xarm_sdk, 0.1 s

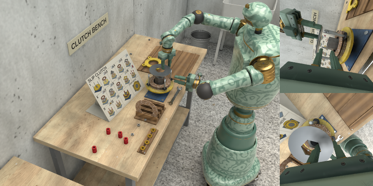R 542 -97 182, 0 0 -100, -77 -63 0, 43. L 473 -23 135, 94 -35 0, 0 0 -100, 25. Base. Camera 592 1529 1273, 6 -77 -63, -100 -7 -1
right.set_servo_cartesian([541.8, -96.6, 181.7, -180.0, 0.1, -50.8])
right.set_gripper_position(331)
left.set_servo_cartesian([472.8, -22.7, 135.5, -90.2, 0.1, -110.6])
left.set_gripper_position(190)
base.move(0.0, 0.0, 0.0)

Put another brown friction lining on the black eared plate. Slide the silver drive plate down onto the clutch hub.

right.set_servo_cartesian([541.3, -96.8, 180.1, -179.5, 0.1, -50.8])
right.set_gripper_position(251)
left.set_servo_cartesian([475.4, -23.6, 135.9, -90.2, 0.1, -110.6])
base.move(0.1, 0.0, 0.0)
